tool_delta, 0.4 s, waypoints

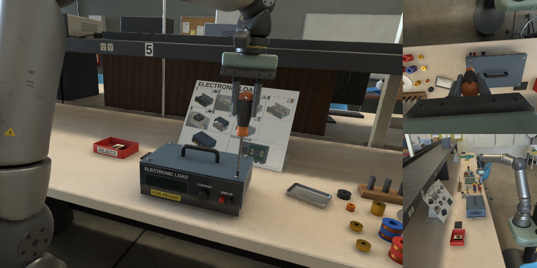R 103 122 576, 0 100 0, -96 0 30, 31. Base. Camera 388, 2 30 95, 100 -6 0

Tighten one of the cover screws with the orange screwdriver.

R500500494500500426490 B500500500
